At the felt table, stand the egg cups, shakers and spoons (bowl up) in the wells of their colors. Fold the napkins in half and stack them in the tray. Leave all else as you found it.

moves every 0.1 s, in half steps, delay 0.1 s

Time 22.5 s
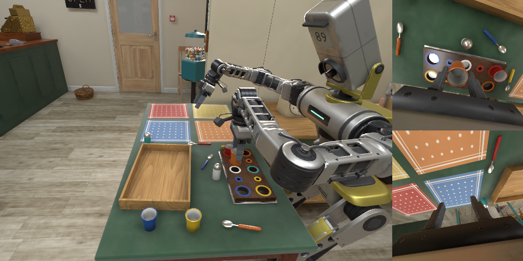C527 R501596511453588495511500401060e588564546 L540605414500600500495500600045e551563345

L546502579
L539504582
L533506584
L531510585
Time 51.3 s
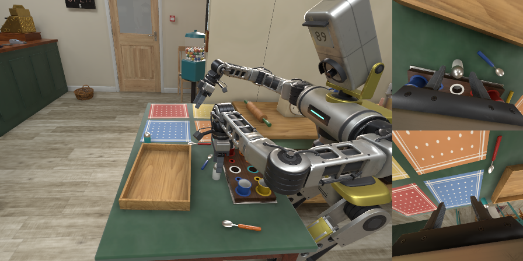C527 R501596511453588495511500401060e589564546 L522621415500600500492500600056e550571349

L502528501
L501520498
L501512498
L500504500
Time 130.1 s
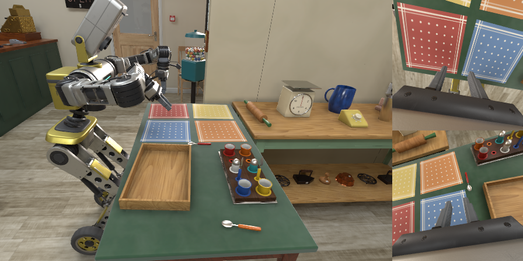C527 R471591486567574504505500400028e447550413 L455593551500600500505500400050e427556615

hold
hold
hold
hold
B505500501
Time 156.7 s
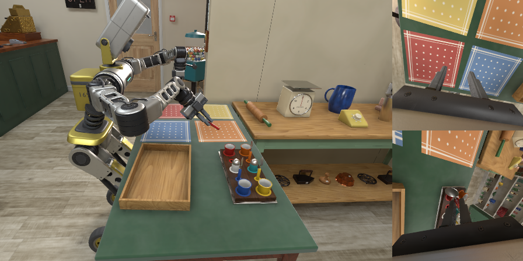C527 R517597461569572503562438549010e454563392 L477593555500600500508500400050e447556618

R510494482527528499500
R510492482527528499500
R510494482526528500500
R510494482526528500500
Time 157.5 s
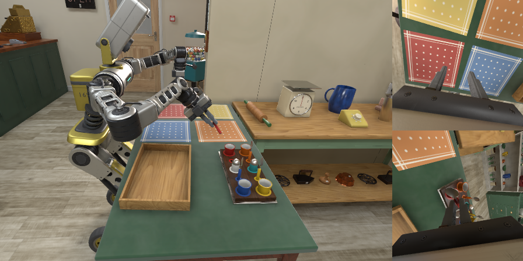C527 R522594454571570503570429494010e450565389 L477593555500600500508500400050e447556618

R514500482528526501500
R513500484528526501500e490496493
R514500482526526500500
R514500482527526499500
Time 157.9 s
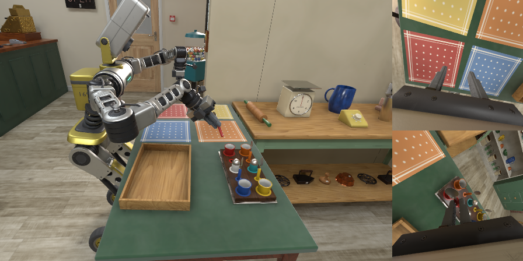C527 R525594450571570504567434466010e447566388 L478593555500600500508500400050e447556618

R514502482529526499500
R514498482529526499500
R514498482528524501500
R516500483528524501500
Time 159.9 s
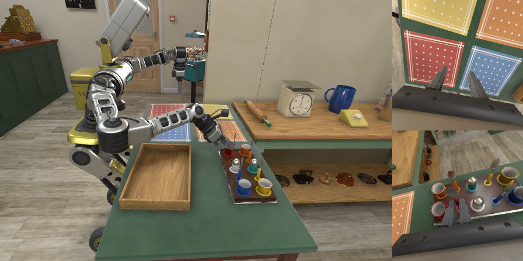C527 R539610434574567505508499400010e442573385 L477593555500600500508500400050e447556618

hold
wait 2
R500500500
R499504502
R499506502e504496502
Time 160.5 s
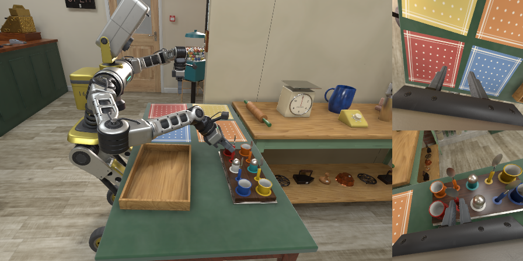C527 R539612434574567505508499400010e442574386 L477593555500600500508500400050e447556618

R501510503e504498502
R501510503501500498500e502498501
R499512502e498502499
R500510500
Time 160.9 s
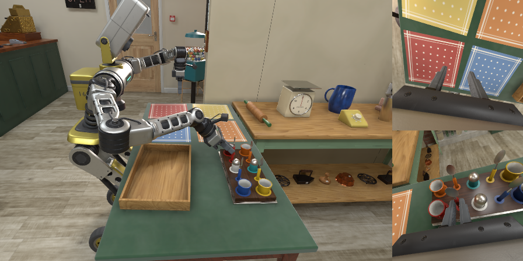C527 R539614435574567506508500400010e443573386 L477593555500600500508500400050e447556618

R500512500
R500512500
R501512498
R500512500
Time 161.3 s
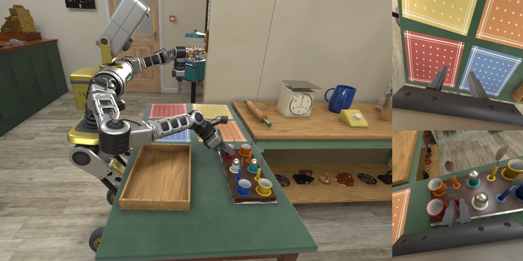C527 R539616435574567506508500400010e443574386 L477593555500600500508500400050e447556618

R500510500
R500508500
R500506500
R500504500
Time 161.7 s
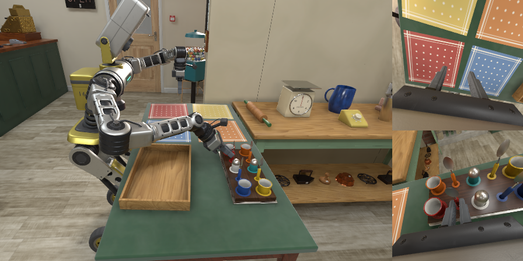C527 R539619435574567506508500400010e443575386 L477593555500600500508500400050e447556618

hold
hold
R500500500500500500518
hold
hold
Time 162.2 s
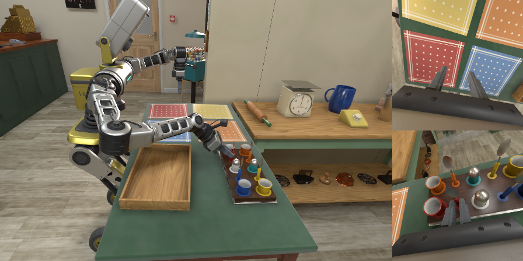C527 R539619435574567506508500400012e443575386 L477593555500600500508500400050e447556618

hold
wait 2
R486488498 L497502497500508500500
R470474498 L494504493500516500500
R457460499497498501500 L490504487500522500500
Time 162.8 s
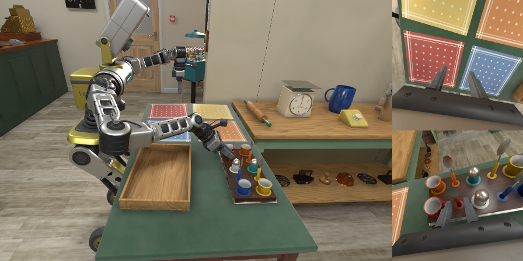C527 R539619435574567506508500400028e442575385 L477593555500600500508500400050e447556618

R450456500497496501500 L491506485500526500500
R455466502492488503500 L490506487500528500500
R468478508487482505500 L490506489500526500500
R479488513484476506500 L492506492500518500500
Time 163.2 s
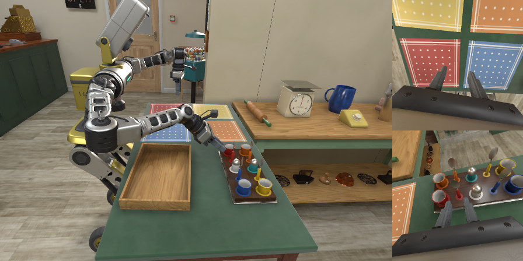C527 R528610434573567507512497401028e435570382 L475594553500600500488500401050e449557617

R483494514482474507500 L497504497500510500500
R485496515480472506500 L498502499500506500500
R485496515480472506500 L496502498500506500500
R485498513482472507500 L497502497500508500500
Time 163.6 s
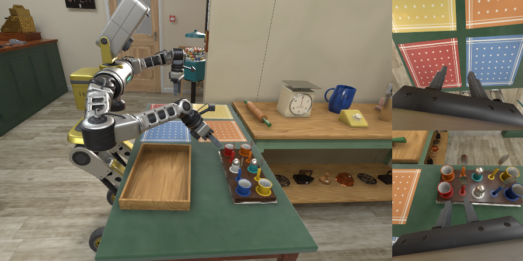C527 R524608437569572511531484406028e435569381 L474595551500600500478500402050e449557617

R485496513482472507500 L497502497500510500500
R485496513482472505500 L497502497500510500500
R485498515482472505500 L496504498500510500500
R485498513482474507500 L497504497500510500500
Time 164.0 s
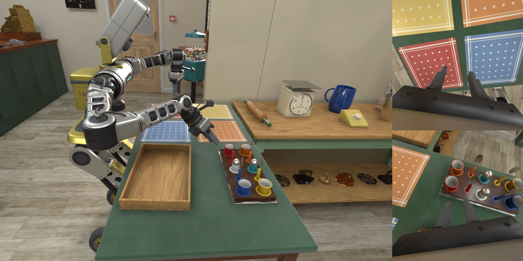C527 R521607440563577514550474418028e435568382 L474595551500600500471500404050e449558617

R485496513480474506500 L497504497500510500500
R484496513480472506500 L495502496500510500500
R484496513482472507500 L494502498500512500500
R486496511482472507500 L496502498500510500500
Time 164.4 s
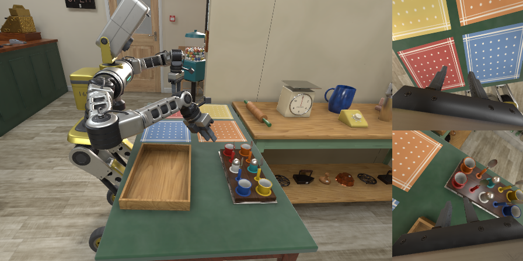C527 R518607443556582514567466434028e438568383 L473596550500600500464500407050e450558616

R486496511482472507500 L497504497500510500500
R484496513480474506500e514490504 L497504497500510500500
R484496513481474505500 L497504497500510500500
R485496513482472505500 L496502498500510500500
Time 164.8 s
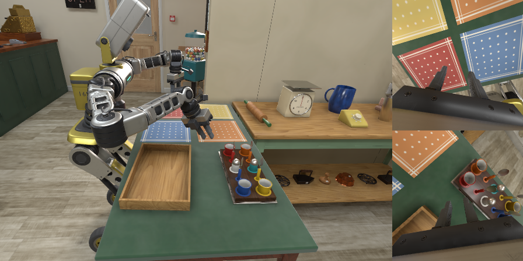C527 R514606446549586513580462455028e441567384 L472597549500600500457500410050e450559616

R486498511482472507500 L495502496500510500500
R484496511480474506500 L495502496500510500500
R484496511480474506500 L497504497500510500500
R484496511482472507500 L497504497500510500500
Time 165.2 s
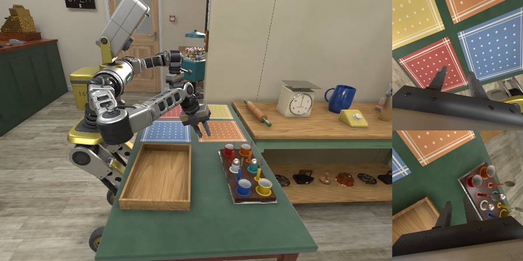C527 R511605448542590510589460478028e445566386 L471597549500600500450500413050e450559616

R484496511482472507500 L497502497500510500500
R484496511482472507500 L497502497500512500500
R486496511480474506500 L496504498499510502500
R486496511480474506500 L494504498499510502500
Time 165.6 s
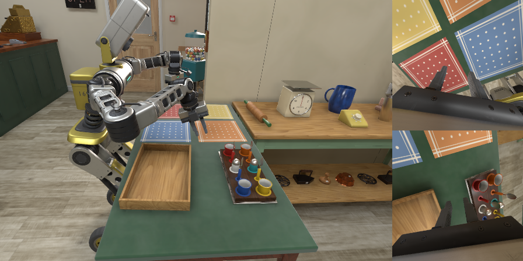C527 R508604451536593505593464503028e449565388 L470598548500600500443500418050e451559616

R484496511480472506500 L494502498500510500500
R485496509482472507500 L497502497500510500500
R485496509482472507500 L497504497500510500500
R487496510482474507500 L497504497500510500500
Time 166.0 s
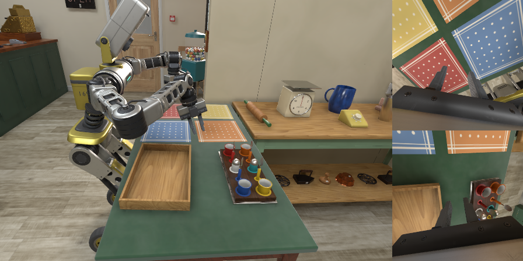C527 R504603453531595498592470527028e453564392 L469599548500600500437500422050e451560615

R486494511481474505500 L497502497500510500500
R486494511481472505500 L497502497500510500500
R484494511482472507500 L496502498500510500500
R485494509482472507500 L496504498500510500500
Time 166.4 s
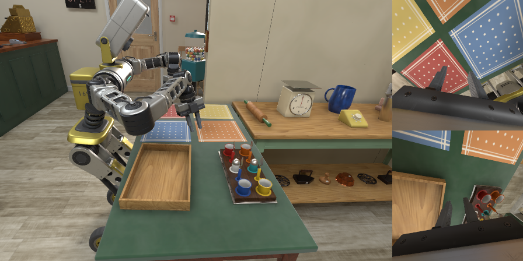C527 R501602455528595491585479548028e458563395 L469599547500600500432500427050e451561615

R487496510480472506500 L497504497500510500500
R486496511480474506500e520484520 L495504496500512500500
R483496514482476507503e519474521 L495504496500512500500
R471500522490490509500e517470521 L493508491500518500500
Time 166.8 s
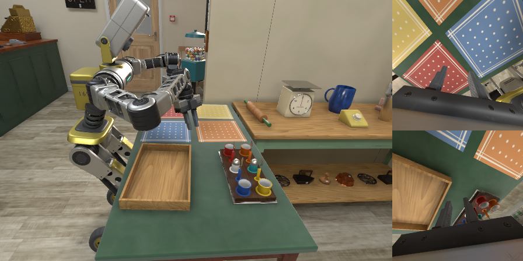C527 R498601457526595482574492567028e462561399 L468600546500600500426500433050e452561615

R459508534500508509503e516466522 L493512486500524500500
R455514539508522508500e516480522 L492516483500526500500
R455516537510528507504e516496522 L491516485500526500500
R457518538512532507500 L494516484500526500500
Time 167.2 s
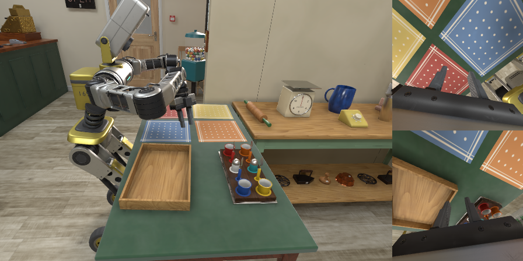C527 R491602464520596480575498566034e466555404 L467603544500600500416500446050e453563613

R457518538514532508503 L494514484500524500500
R457516538515532506500 L494516484500524500500
R457516538513530506503 L492516483498524499500
R456516540513530506500 L492516483498524499500
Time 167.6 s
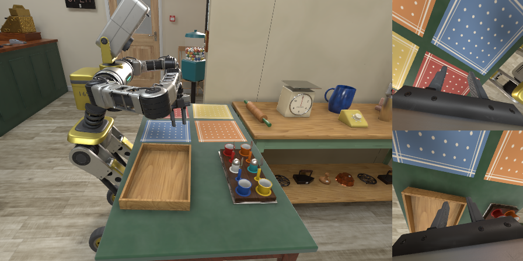C527 R481606472511598485589496546041e469556408 L465606540500600500407500462050e456564610

R456516540513532506503 L493514486500524500500
R459516539514532508500 L493514486500524500500
R460518537512530507503 L493518486500524500500e508502486
R463532536513528506500 L495532487500522500500
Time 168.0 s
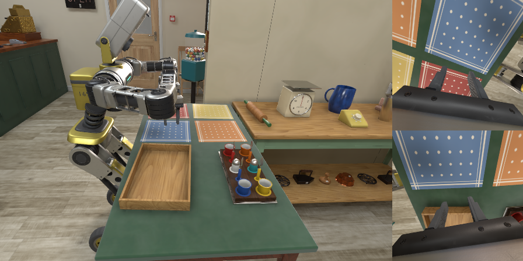C527 R472609480504600493597498524047e472559412 L463609537500600500402500480050e458567608

R467548531511524505500 L495548487500520500500
R479560519507516503500 L495560491500514500500
R492560508 L498560495
R499550502 L500548500
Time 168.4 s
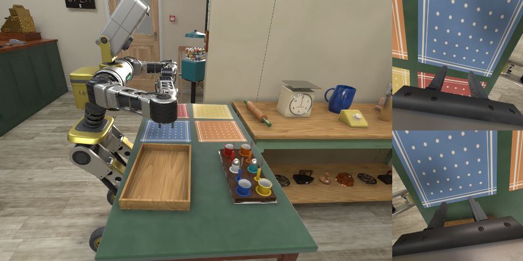C527 R466619487500600500600500506050e474564415 L462619534500600500400500494050e459571606

R500536500 L502534501
R500518500 L500518500
L500506500
hold
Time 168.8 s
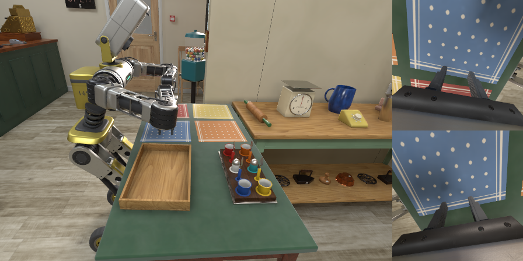C527 R465627487500600500600500506050e474569415 L462627534500600500400500494050e458575606

hold
R501504498 L500504500
R501508498 L500510500
R500514500 L500514500
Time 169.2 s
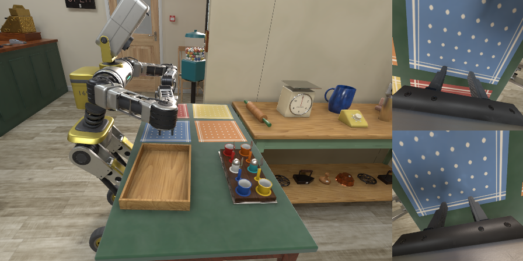C527 R465627487500600500600500506050e474569415 L462627534500600500400500494050e458576606

R500516500 L499516502
R500516500 L499516502
R500514500 L500514500
R500512500 L500512500
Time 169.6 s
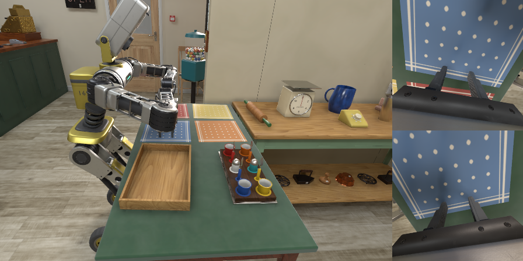C527 R465631487500600500600500506050e473571415 L462631534500600500400500494050e457577606

R500508500 L500508500
hold
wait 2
R500502500 L500502500
R500504500
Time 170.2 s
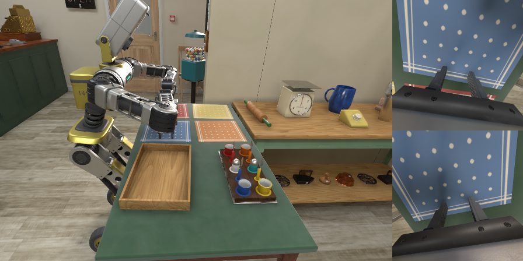C527 R465632487500600500600500506050e473572415 L462632534500600500400500494050e457578606

R500506500
R500506500 L500502500
R500506500
L500502500
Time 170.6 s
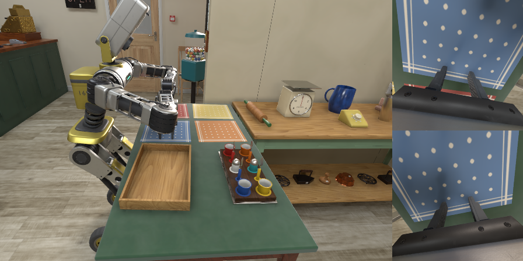C527 R465633487500600500600500506050e473572415 L462632534500600500400500494050e457578606

L501502498
hold
L500504500
R500504500
R500504500500500500495 L500502500499500502495
hold
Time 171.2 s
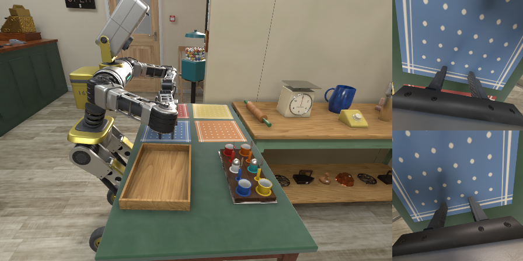C527 R465633487500600500600500506050e473572415 L462633534500600500400500494050e457579606

L500504500
R500506500
R500506500500500500494 L500504500500500500495
hold
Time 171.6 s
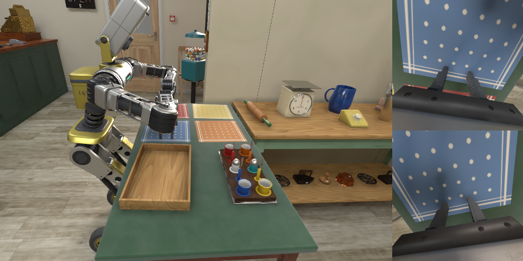C527 R465633487500600500600500506045e473573415 L462633534500600500400500494045e457579606

R500504500
hold
R500504500500500500495 L500502500500500500495
hold
L500504500
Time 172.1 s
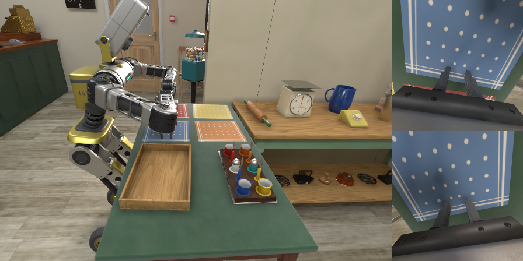C527 R465633487500600500600500506034e473573415 L462633534500600500400500494035e457579606

R501506498
R501506498500500500495 L500504500502500501495
hold
R500504500
hold
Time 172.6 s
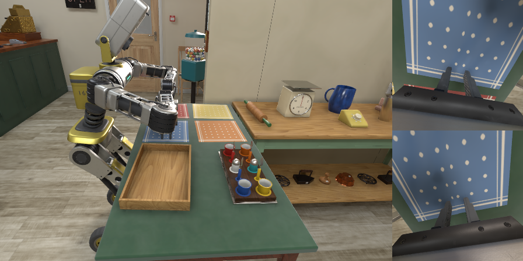C527 R466633487500600500600500506029e473573415 L462633534500600500400500494030e457579606

R500504500500500500495 L500504500499500502495
hold
L499504502500500500500
hold
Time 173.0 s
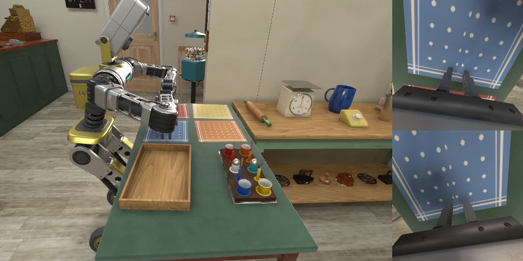C527 R466633487500600500600500506025e473573415 L463633534500600500400500494025e457579606

R498506499500500500495 L500504500500500500495
hold
hold
R500504500
